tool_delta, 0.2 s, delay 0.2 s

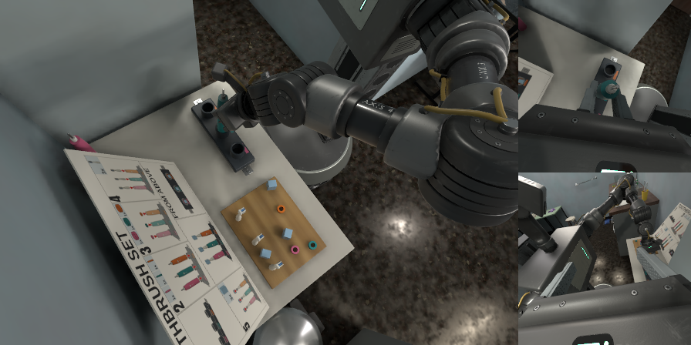R 2 212 676, 64 35 -68, -74 5 -67, 110. L -13 586 365, -43 82 39, 68 1 74, 26. Base. Camera 1500, 11 93 34, 99 -12 0

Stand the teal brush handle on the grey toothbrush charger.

R500500499 L488501518500500500474
